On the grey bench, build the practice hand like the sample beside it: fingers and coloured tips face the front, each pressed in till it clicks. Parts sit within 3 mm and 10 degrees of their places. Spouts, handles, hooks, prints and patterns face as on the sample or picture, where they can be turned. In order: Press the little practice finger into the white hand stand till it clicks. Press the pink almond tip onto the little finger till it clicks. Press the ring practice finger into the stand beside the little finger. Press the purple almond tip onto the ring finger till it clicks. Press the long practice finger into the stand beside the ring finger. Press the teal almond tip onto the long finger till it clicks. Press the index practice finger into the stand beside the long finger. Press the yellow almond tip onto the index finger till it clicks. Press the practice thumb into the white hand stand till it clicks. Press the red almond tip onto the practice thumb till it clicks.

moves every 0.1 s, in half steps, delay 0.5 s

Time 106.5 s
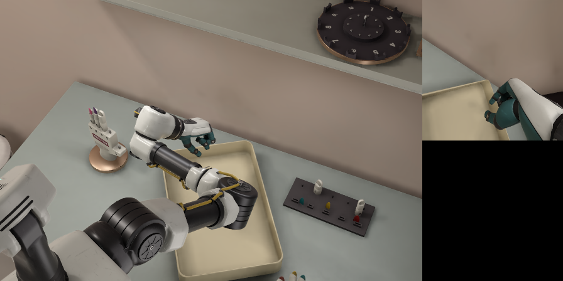C551 R495834511531593481571490570007t515531624i516562626m506544574r490540566l479539559e511788438

R609526471490504490500
R605528468493502492500
R605532466497502495500
R595534465
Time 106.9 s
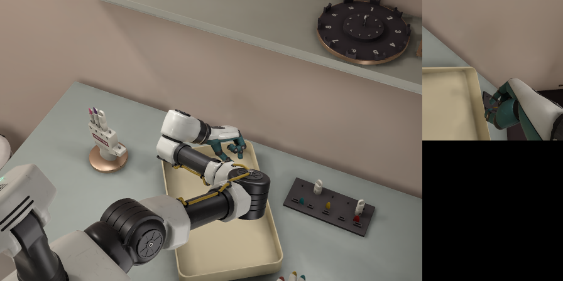C551 R518838506543583465575489566007t515531624i516562626m506544574r490540566l479539559e519779438

R582532467
R556530472
R533526477
R511514487
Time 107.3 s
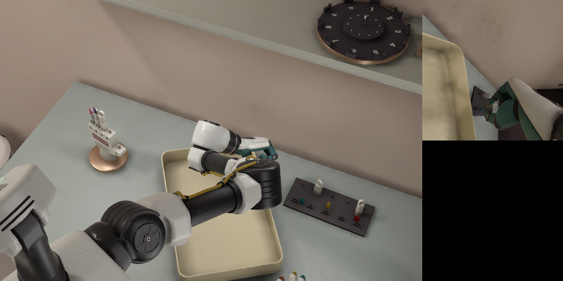C551 R541844500548577458576487564007t515531624i516562626m506544574r490540566l479539559e525769437

R502502495
hold
R496494497501500502500
hold
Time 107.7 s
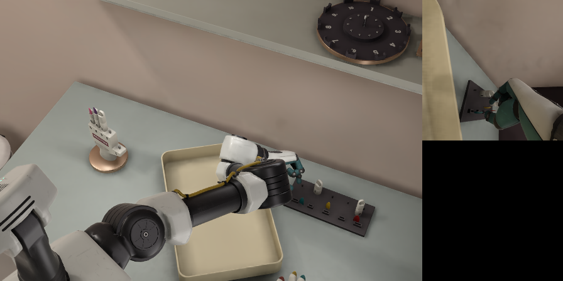C551 R558852494549576457576487564007t515531624i516562626m506544574r490540566l479539559e528767434

hold
hold
hold
hold
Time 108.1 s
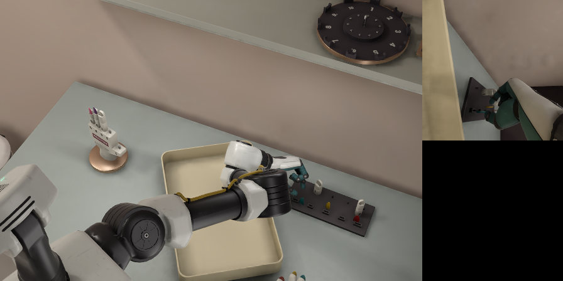C551 R560854493549576457576487564007t515531624i516562626m506544574r490540566l479539559e528771432

R497490499
hold
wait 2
R503506489
R509516479
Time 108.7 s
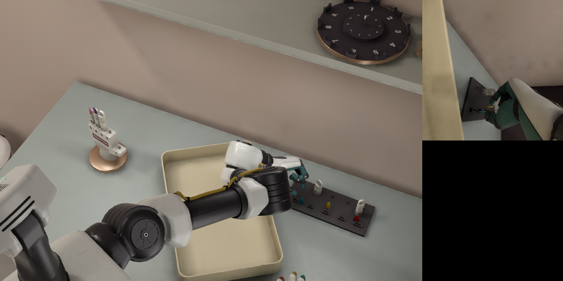C551 R560854492548577458576487564007t515531624i516562626m506544574r490540566l479539559e528769432

R511522474500498500500
R509520479t499505500i500494500
R504512486
Rt500505500i501494500
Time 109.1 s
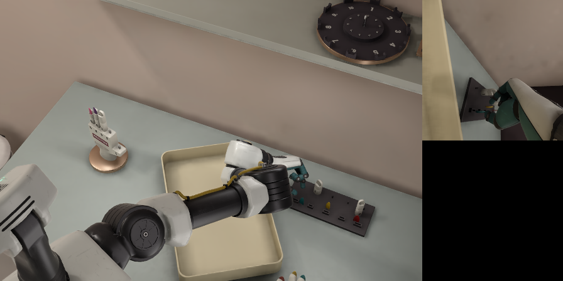C551 R560854493548577458576487564007t515531624i516562626m506544574r490540566l479539559e528768433

R497496499t500504500i501494500
Rt500504500i501494499
Rt500504500
Ri500498500
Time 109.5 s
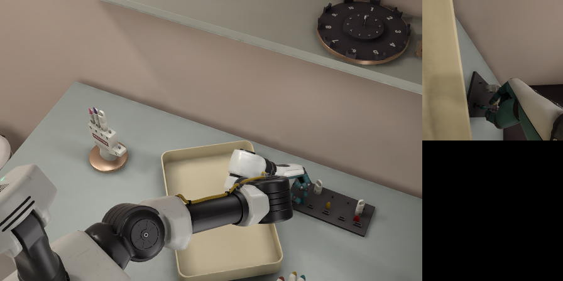C551 R562859488548577458576488564003t515533624i516559626m506544574r490540566l479539559e529772429

Rt501504499i501495499m500500499r500500499
Rt501506497i501491497m500500497r500500497l500500497
hold
R494486501499498498500t501508497i501491497m500500497r500500497
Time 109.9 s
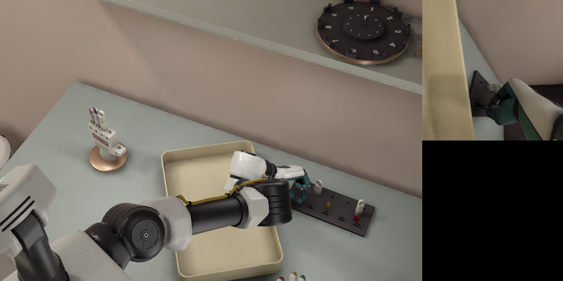C551 R562859488548577458575488564000t515538625i517552626m506544574r490540566l479539559e529774428

R488468507496496497500i501493498m500500497r500500497l501500498
R475456520493486495500m500500497r500500497l501501498
R460454540486470491500t501508498m500500497r500500497l500501498
R447456554480458488500
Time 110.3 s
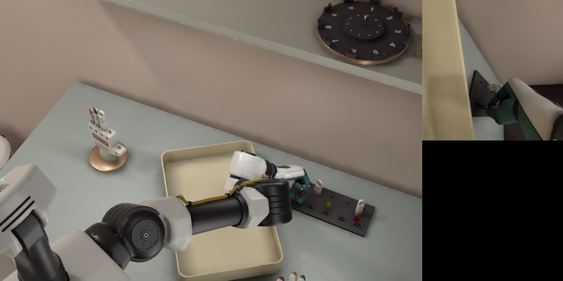C551 R562859488548577458575488564000t515539624i517551625m506544572r490540564l479539558e529774428

R442456561479450486500m500500497r500501498l500500498
R436458562480448484500
R429460563480448484500
R421464561476450486500m500501499r500501499l500501499
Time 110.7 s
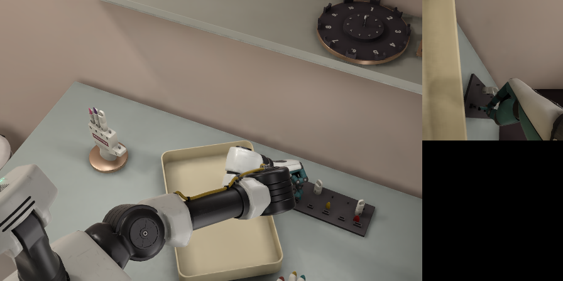C551 R559854491553574459571488570000t515538624i517550625m506544569r490540561l479540555e529768431

R414464560475450486500
R409466554474450489500
R402466550473450492500
R398470546472450495500
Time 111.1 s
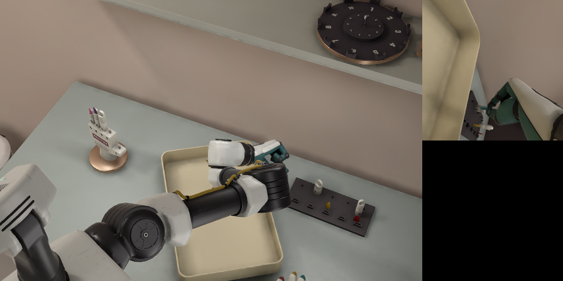C551 R548846504572563471542494591000t515539624i517550625m506544566r490541559l479540553e528768433

R396474543472450499500
R395476536472450504500
R395476532473448505500
R392478527476448506500
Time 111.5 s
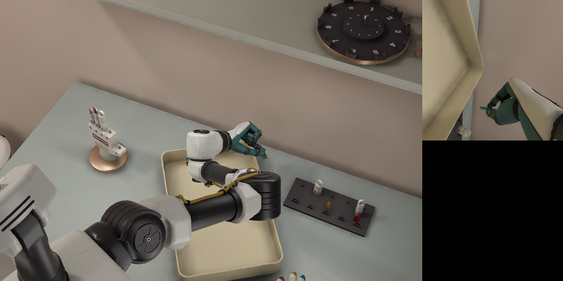C551 R532839517584552488508509599000t515539624i517550625m506545565r490541558l478541552e524775434

R392476522477446508500
R393476517480446509500
R394472514482446509500
R392472511483446511500
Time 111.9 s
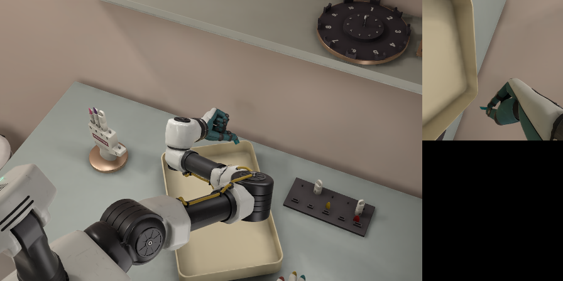C551 R511834526585552508475528593000t515539624i517550625m506545565r490541558l478541552e520779436

R392468506486444512500
R394466501488444511500
R396462497492444511500
R396462492493444513500
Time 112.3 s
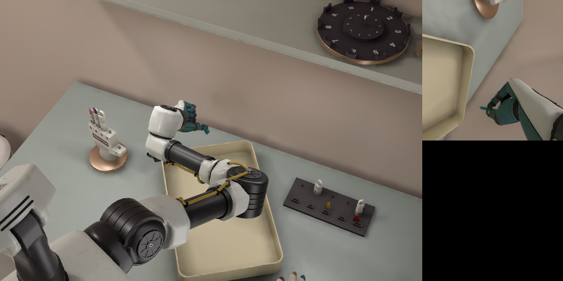C551 R489830531575559530442538572000t515539624i517550625m506545565r490541558l478541552e517780439

R399460491495444512500
R405458488495444512500
R407456484496442514500
R414454483496442514500
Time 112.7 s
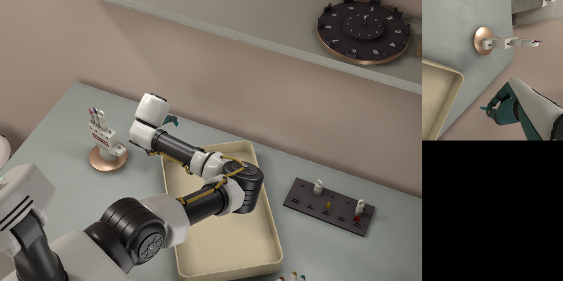C551 R467825533555567549417539540000t515539624i517550625m506545565r490541558l478541552e514780442

R421456484498444513500
R430458488496444514500
R443464492493444513500
R456468494490444515500
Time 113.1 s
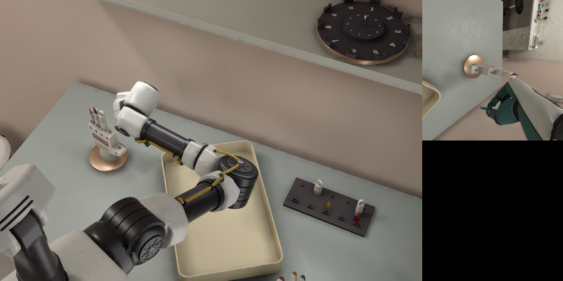C551 R446817532527573563405532504000t515539624i517550625m506545565r490541558l478541552e510780445

R465474494486446517500
R471480493485448519500
R476486490488454520500
R485498492492464518500
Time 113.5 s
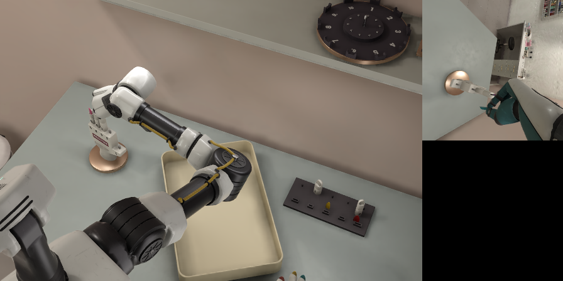C551 R430809529495575566409523466000t515539624i517550625m506545565r490541558l478541552e506778450

R493510499495478512500
R498516501497488506500
hold
hold
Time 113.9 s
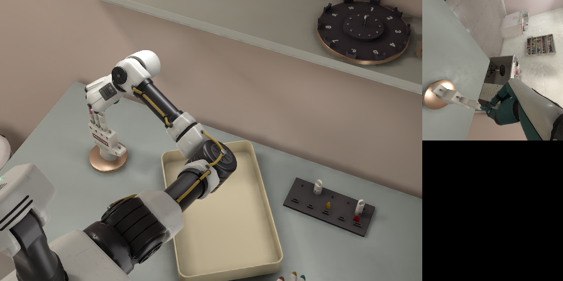C551 R422805528464578551426509434000t515539624i517550625m506545565r490541558l478541552e498778455

hold
hold
hold
R501498497
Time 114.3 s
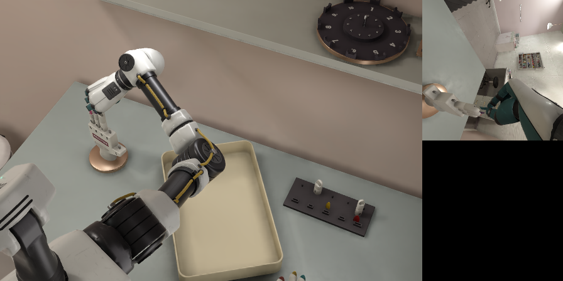C551 R420807528451576542436501423000t515539624i517550625m506545565r490541558l478541552e491780457

R503500496
hold
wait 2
R501498497t501511497m500500499r499501499
R503500501l500500499
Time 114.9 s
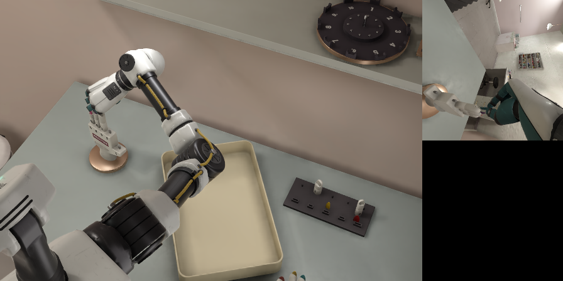C551 R420808528451576542436501424000t515539624i517550625m506545565r490541558l478541552e491780457

R504502503501502497500i501492497m500500499
R503504501m500500499r500501499
R502506499498500501500
R502508499492500507500
R502508499490500510500
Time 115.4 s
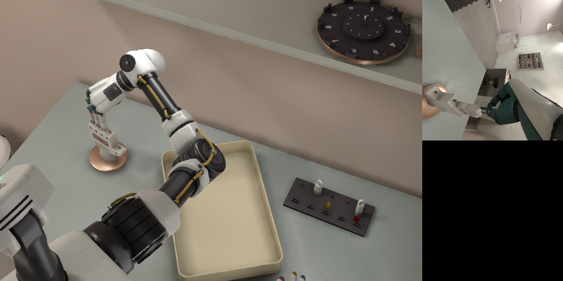C551 R420808528451576542436501424000t515539624i517551625m506545564r490542557l478541552e491780457

hold
R499500498497500504500
hold
hold
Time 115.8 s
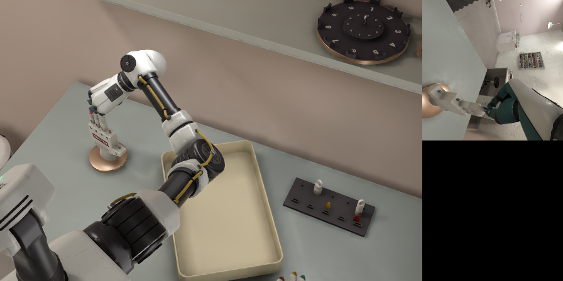C551 R421810529451577542435500424000t515539625i517550625m506545563r490543556l478541551e491780457

R499504498t503514495i502491497
R502510499t504521491i503484493m500500501
R503516501t505525489i504480491
R503518501i504478490m501500500
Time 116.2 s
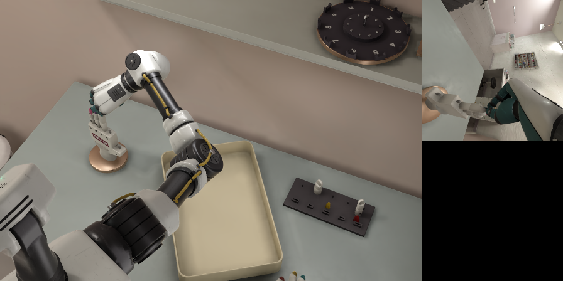C551 R421811529448576539435494424000t514539625i517550625m506545563r490543556l478541551e490780458

R501518502t506522490i505477489m500500499
hold
R498516501
hold
hold
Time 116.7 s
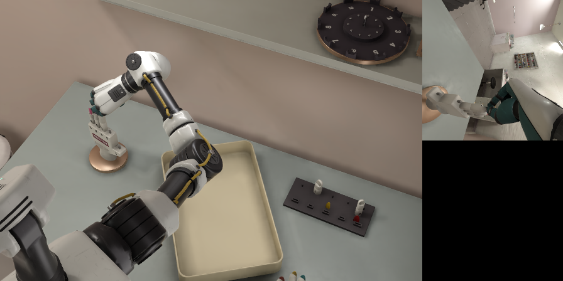C551 R421811529448576539435494424000t513542624i517552626m506545564r490543556l478541551e489780458

R499502498t504511496i502488495
R499492498t500499500i500499500
R497490499t500498500i500502500
Rt500496500i500503500
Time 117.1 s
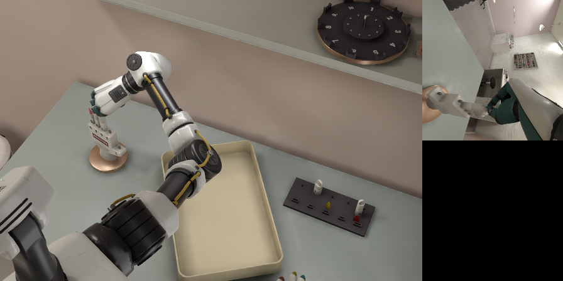C551 R422812529447575539435494424000t513542623i516552626m506545563r490543556l478541551e489780458

Rt501492500i499511500m500499503r500499502l500499501
Rt502492501i498514500m500500506r500498504l500499504
Rt502496501i499510499m500499504r500499503l500499503
R500496496i500500499m500499507r500499506l501499505
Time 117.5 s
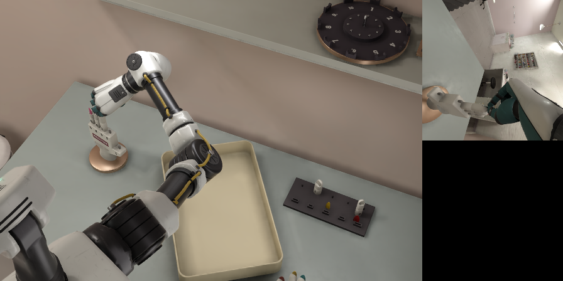C551 R422812529448576539435494424000t513541623i516553626m506545563r490543556l478541551e489780458

R500494496r500499505l501499504
R504480491500502496500m500500505r500499505l501499504
R512466489498506492500i500498500r500500502
R536474494495518482500r500500501
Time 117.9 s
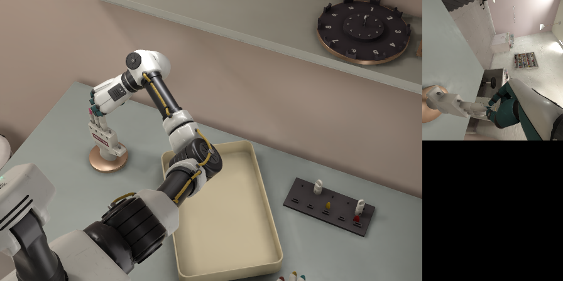C551 R421811529448576539435494424004t514534624i516561626m506544566r490542558l478540553e489780458

R556496504492530473500t500494500i499506500
R573516508489538467500t500490500i499509500
R577526513491542466500
R583530514493544465500
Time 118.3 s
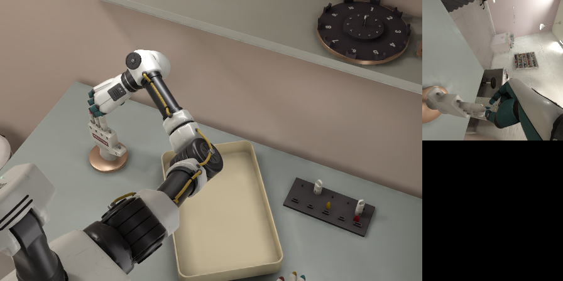C551 R422810529449577539435495424005t515533624i516562625m506543573r490540565l479539558e490780458

R583532514493544465500
R583532510494546467500
R585534506494546467500
R588532503495546469500
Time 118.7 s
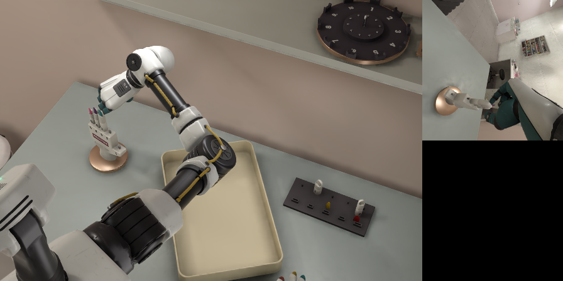C551 R433809530470586542422503437012t515528625i515566626m506543574r490540566l479539559e498775456

R587532501497548470500
R589532497499550469500
R590532495500550470500
R591532492500548470500
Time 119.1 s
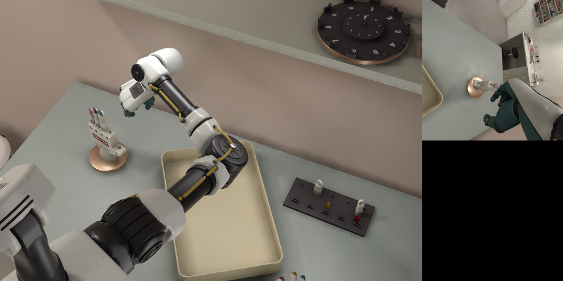C551 R451816533504591541409520464019t515523624i515570626m506543574r490540566l479539559e505772454

R592530489503548471500
R592530485505550472500
R593528482507550471500
R593526479508550473500
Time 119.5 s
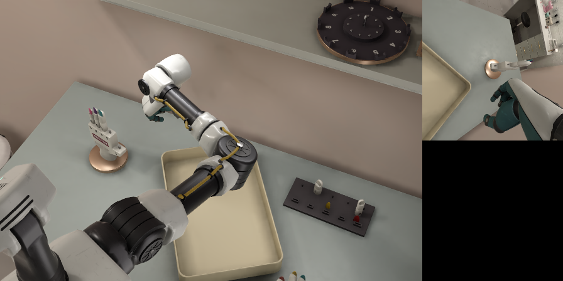C551 R470824533536588531408539494019t515523624i515570626m506543574r490540566l479539559e510770451

R594524476511550474500
R597522473514548472500
R597520473515548474500
R598518470518548474500
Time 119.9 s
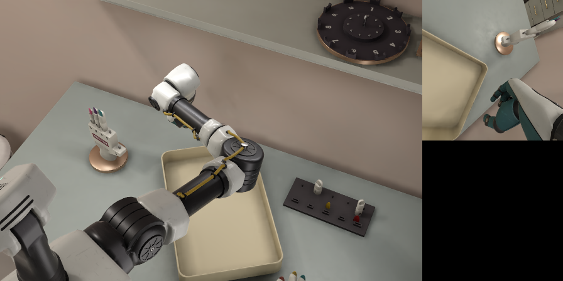C551 R490830531560578516421556524019t515523624i515570626m506543574r490540566l479539559e514768449

R598518467521546475500
R604516465523546476500
R603514463527546479500
R602512461528544480500
